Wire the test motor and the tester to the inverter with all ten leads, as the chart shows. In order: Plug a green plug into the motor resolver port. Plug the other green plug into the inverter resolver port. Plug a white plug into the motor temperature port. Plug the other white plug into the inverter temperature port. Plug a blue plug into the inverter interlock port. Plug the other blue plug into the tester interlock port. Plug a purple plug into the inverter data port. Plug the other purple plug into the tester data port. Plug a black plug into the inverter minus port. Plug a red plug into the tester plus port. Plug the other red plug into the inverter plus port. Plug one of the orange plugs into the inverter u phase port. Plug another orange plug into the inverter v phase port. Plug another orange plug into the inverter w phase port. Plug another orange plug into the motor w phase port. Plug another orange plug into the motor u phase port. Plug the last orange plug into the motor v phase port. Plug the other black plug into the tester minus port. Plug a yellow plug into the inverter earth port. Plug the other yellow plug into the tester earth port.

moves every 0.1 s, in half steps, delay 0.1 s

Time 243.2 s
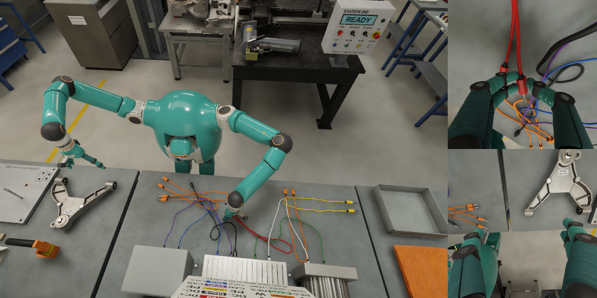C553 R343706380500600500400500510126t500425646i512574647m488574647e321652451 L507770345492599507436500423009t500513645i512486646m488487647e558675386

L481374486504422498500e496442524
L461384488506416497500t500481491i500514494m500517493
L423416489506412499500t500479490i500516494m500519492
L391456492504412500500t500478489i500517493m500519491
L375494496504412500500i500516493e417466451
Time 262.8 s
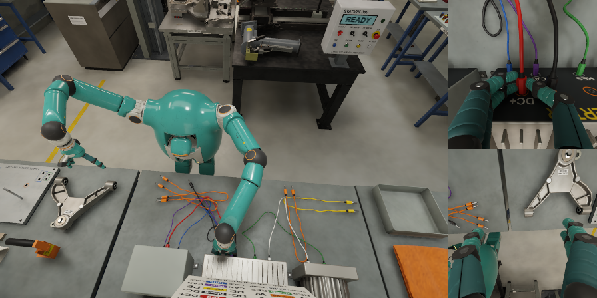C553 R343706380500600500400500509126t500425646i512574647m488574647e321651451 L499757298499600492599499485010t500513645i512486646m488486646e530680367

L500500500t500501500i500499500m500499500
L500498500t500502500i500498500m500498500
L501488510t500502500i500497500m500497500
L500474526t500503500i500496500m500496500
L485462552t500505500m500496500
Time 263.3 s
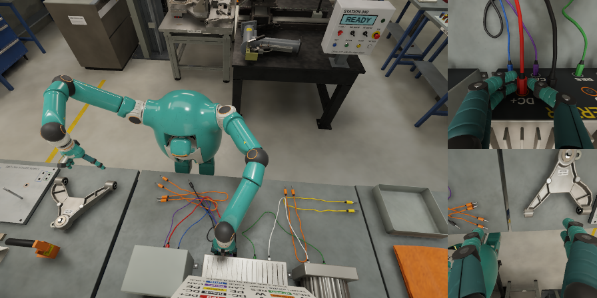C553 R343706379500600500400500510126t500425646i512574647m488574647e321651451 L499755299499600492599500485016t500516645i512483647m488483646e531679368

L465460576500502500500
L436474590500512500500e514450523
L412496595502524500500
L398512592502540500500t500501500
L394518588500552502500
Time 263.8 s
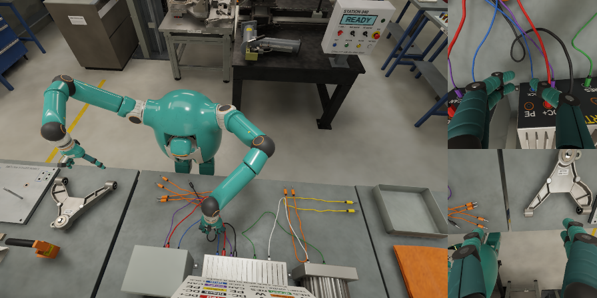C553 R343706380500600500400500510126t500425646i512574647m488574647e321651451 L483749321498600492596499472024t500521645i512480647m488480646e536667374

L394520588500556502500
L394522588500558502500
L394522586500558502500
L394522586500558502500e430502478
L394522586500558502500e420504481
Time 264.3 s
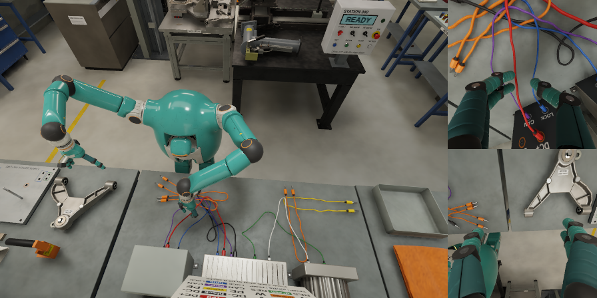C553 R343706380500600500400500510126t500425646i512574647m488574647e321651451 L454755345493600493568500427025t500522645i512480647m488480646e524667369

L396526586500558502500e414514482
L399532586500558502500e410522484
L408546587502554502500e408534486
L421554578500542502500
L438560566500526502500
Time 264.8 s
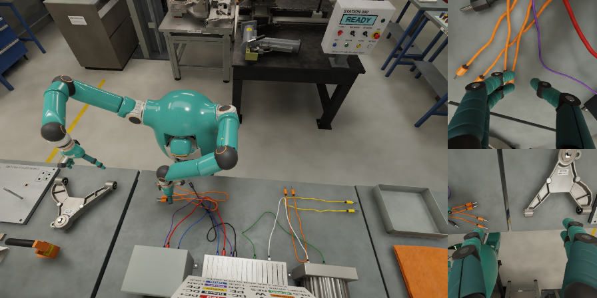C553 R343706380500600500400500510126t500425646i512574647m488574647e321652450 L426764368490600498522500402025t500522645i512480647m488480646e500671365

L462552548500512502500
L479532528
L491516511
L498506504
L500502500
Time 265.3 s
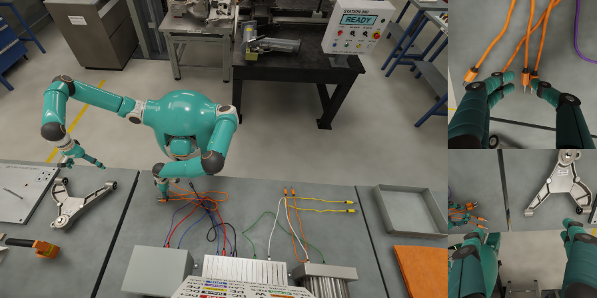C553 R343706380500600500400500510126t500425646i512574647m488574647e321652451 L418774377489599499514500401025t500522645i512480647m488480646e487678365

hold
hold
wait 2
L494510499500498500500
L488522497
L490524499500498498500
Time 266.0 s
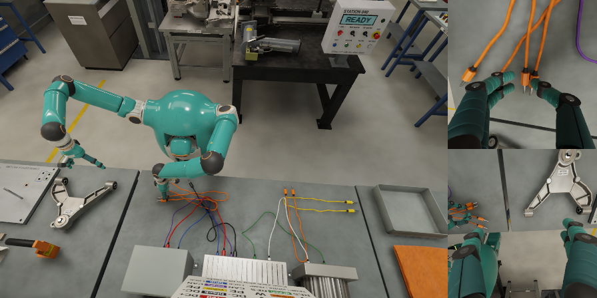C553 R343706380500600500400500510126t500425646i512574647m488574647e321652451 L417776377489599499515500401025t500522645i512480647m488480646e487679365

L494520501
L496518504500500500500
L499518510
L499522512
L501524508
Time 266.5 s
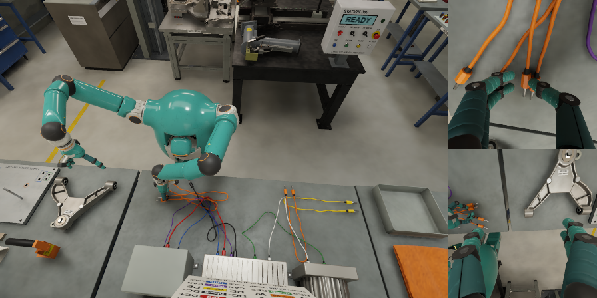C553 R343706380500600500400500509126t500425646i512574647m488574647e321651451 L416781378490599498515500401022t500519644i512480647m488480646e484682365

L500510504
L500502502
hold
Li500499500
hold
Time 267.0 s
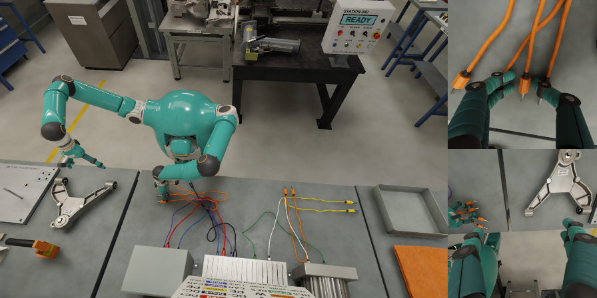C553 R343706380500600500400500510126t500425646i512574647m488574647e321652451 L416783379490599499515500401024t500521645i512480647m488480646e483685365

hold
hold
L500504500t500495500i500505500m500504500
L500506500
Lt500495500m500504500
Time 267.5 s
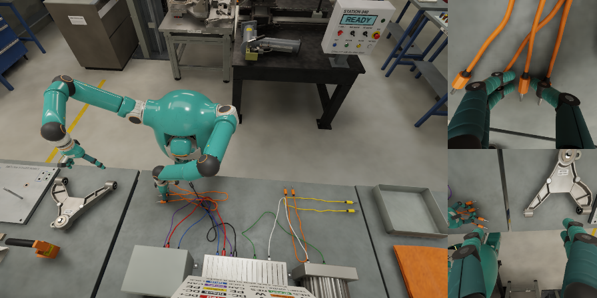C553 R343706380500600500400500510126t500425646i512574647m488574647e321652451 L416783379490599499515500401021t500519645i512481646m488481646e483685365

L502506498t500495500i500504500m500505500
Lt500495500i500504500
Lt500501500i500504500m500499500
L500504500t500499499i500499500m500501499
L500500500t500491496i500506498m500508497
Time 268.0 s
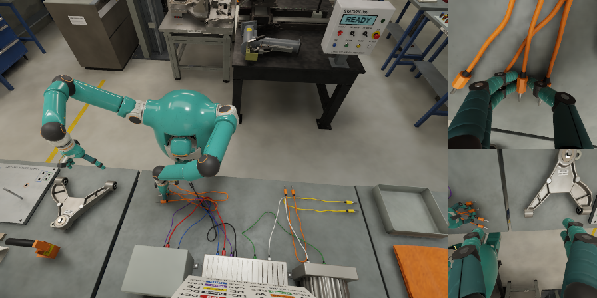C553 R343706380500600500400500510126t500425646i512574647m488574647e321651451 L416783379490599499515500401015t500516646i512485646m488483647e483685365

L502496498t500482492i500512495m500515494
L502490498t500476489i500517493m500519493
L504478502t500478489i500517493m500519492
L506464503
L510452503502500500500e518462502
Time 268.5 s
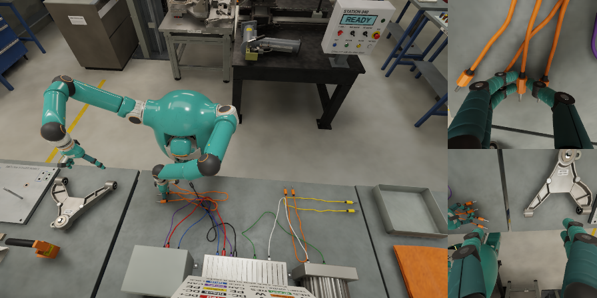C553 R343706380500600500400500510126t500425646i512574647m488574647e321652451 L417780379490599499515500401011t500513645i512486646m488485646e484683365

L516444504504500500500
L526442504504500500500
L537444507504500500500
L553444509506498499500
L567442510508496497500
